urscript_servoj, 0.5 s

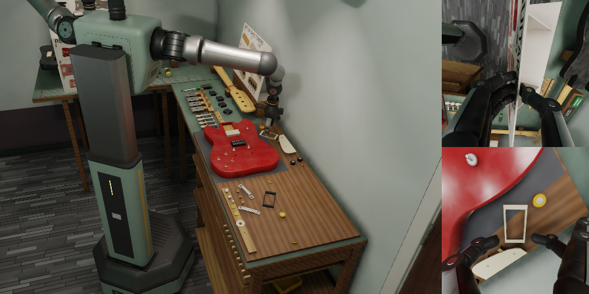R joints 61 76 -91 81 -59 -2 96, 418 -573 57, 1 0 -100, 100 -4 1, 49, tips 0 -34 130, 23 101 131, 0 32 131, -23 102 129. L joints 157 63 -147 118 -84 21 -3, 433 413 402, 6 5 -100, 72 69 8, 0, tips 0 9 144, 23 -6 146, 0 -6 146, -23 -6 146. Torso joints 871. Base. Camera -1223 -852 1122, 77 25 -59, 33 -94 2
servoj([1.0602, 1.3348, -1.5878, 1.4136, -1.0293, -0.0403, 1.6760]) # right
rq_move(156) # right
set_thumb([0.000, -0.034, 0.130]) # right
set_index([0.023, 0.101, 0.131]) # right
set_middle([0.000, 0.032, 0.131]) # right
set_ring([-0.023, 0.102, 0.129]) # right
servoj([2.7474, 1.0953, -2.5614, 2.0675, -1.4651, 0.3704, -0.0510]) # left
rq_move(255) # left
set_thumb([0.000, 0.009, 0.144]) # left
set_index([0.023, -0.006, 0.146]) # left
set_middle([0.000, -0.006, 0.146]) # left
set_ring([-0.023, -0.006, 0.146]) # left
set_torso([0.871])
set_base([0.000, 0.000, 0.0000])

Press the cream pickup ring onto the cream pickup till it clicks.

servoj([1.0316, 1.3173, -1.5836, 1.3929, -0.9999, -0.0437, 1.7564]) # right
rq_move(155) # right
set_index([0.023, 0.103, 0.128]) # right
set_middle([0.000, 0.033, 0.132]) # right
set_ring([-0.023, 0.101, 0.130]) # right
servoj([2.7499, 1.0954, -2.5606, 2.0698, -1.4666, 0.3697, -0.0493]) # left
set_thumb([0.000, -0.012, 0.132]) # left
set_index([0.023, 0.008, 0.138]) # left
set_middle([0.000, 0.008, 0.139]) # left
set_ring([-0.023, 0.008, 0.139]) # left
set_base([0.000, 0.000, 0.0001])
